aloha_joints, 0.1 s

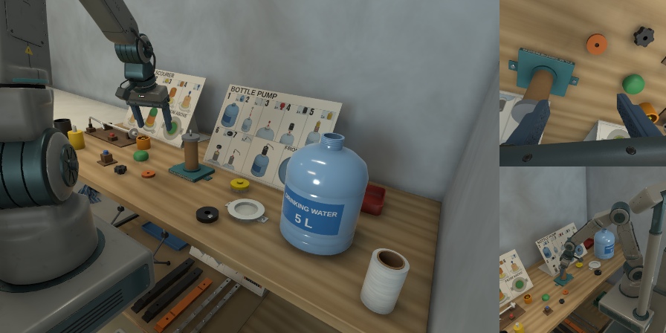R joints -49 11 -22 124 6 28 0, 457 210 173, 28 12 -95, -39 92 0, 80. Torso joints 426. Base. Camera -71 -474 429, 76 49 -42, 56 -83 5
[-0.851, 0.194, -0.384, 2.164, 0.099, 0.495, 0.003, 0.73, 0.426, 0.000, 0.000, 0.000]

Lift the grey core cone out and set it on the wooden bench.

[-0.740, 0.227, -0.392, 2.097, 0.156, 0.534, -0.101, 0.73, 0.426, 0.000, 0.000, 0.000]
